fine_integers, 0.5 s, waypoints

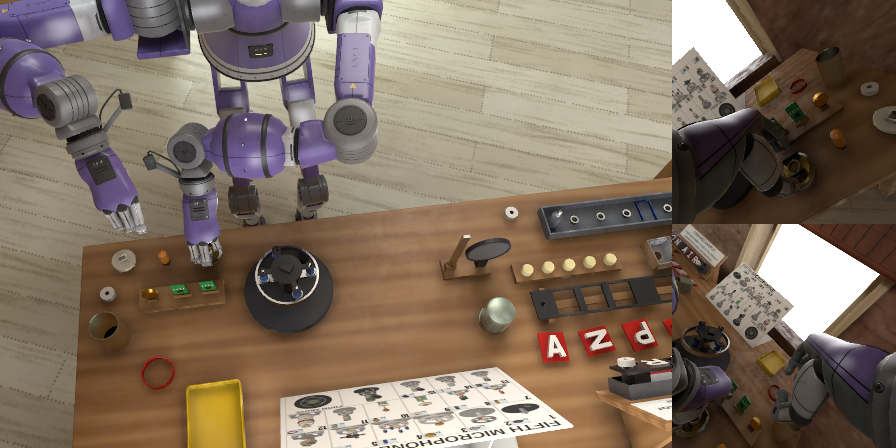R 469 -250 244, 21 7 -98, 92 32 22, 13, tips 17 27 106, 17 67 108, 6 43 74, -10 40 66. L 436 -169 61, -3 0 -100, -100 3 3, 48, tips 14 -15 124, 24 -78 125, 6 -79 125, -10 -40 66. Base. Camera 988 -22 1147, -45 10 -89, 17 99 3
46898,-25047,24391,17361,24479,2643,1311,1686,2720,10636,1715,6714,10804,649,4349,7419,-1000,4001,6583,43626,-16946,6109,21797,-22359,-265,4817,1447,-1529,12403,2403,-7815,12504,610,-7876,12502,-979,-4043,6614,0,0,0

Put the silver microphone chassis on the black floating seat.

46905,-25043,24353,17367,24477,2637,1360,1682,2685,10664,1692,6663,10805,648,4355,7434,-1000,4009,6572,43681,-16854,3483,21775,-22369,-277,4817,1450,-1527,12403,2401,-7818,12501,608,-7880,12498,-977,-4011,6568,27,1,0
